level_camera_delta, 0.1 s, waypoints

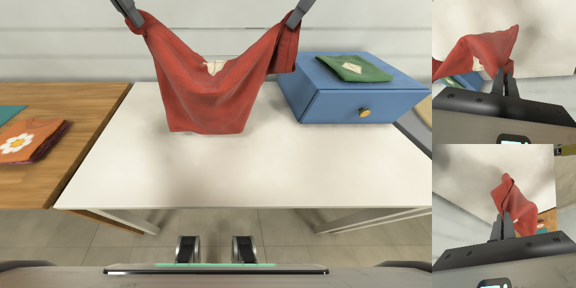R 154 70 370, -40 91 15, -35 0 -94, 2. L -161 69 370, 31 93 22, -83 14 55, 5. Base. Head 0 52. Camera 1216, 0 78 62, 100 0 0

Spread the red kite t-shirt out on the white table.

R499508528502507506498 L500509528501500500499 B500500500 E499499
